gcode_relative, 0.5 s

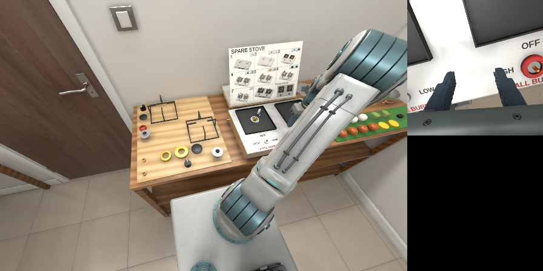R 372 -420 130, 0 0 -100, -19 -98 0, 52. Base. Head -14 54. Camera -6 133 728, 57 -14 -81, -24 -97 0

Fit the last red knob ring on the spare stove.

G91 G1 X38.3 Y113.7 Z-1.9
